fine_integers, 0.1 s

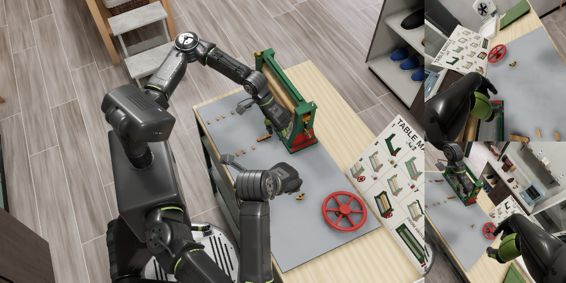R 352 -195 393, 0 0 -100, 86 50 0, 18, tips 15 24 124, 15 69 125, 7 44 74, -10 40 66, -22 39 59. L 473 123 155, 0 1 -100, -54 84 0, 17, tips 15 -24 124, 15 -69 125, 6 -43 74, -10 -40 66, -22 -39 60. Base. Camera 161 -618 1310, 6 56 -82, 96 -26 -11
35154,-19524,39314,15649,27227,4,1757,1534,2399,12430,1496,6931,12528,666,4382,7445,-1006,4041,6612,-2177,3863,5908,47295,12256,15513,-8903,30063,63,1730,1480,-2406,12427,1536,-6931,12516,604,-4343,7387,-1006,-4026,6615,-2157,-3897,5981,0,0,0

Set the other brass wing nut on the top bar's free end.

35151,-19566,39297,15648,27224,-14,1755,1519,2408,12430,1511,6954,12514,661,4392,7466,-1008,4043,6629,-2157,3878,5870,47886,7231,13488,-8040,30281,26,1682,1459,-2474,12440,1457,-6889,12549,593,-4427,7389,-1008,-4029,6624,-2086,-3903,5928,-3,7,0
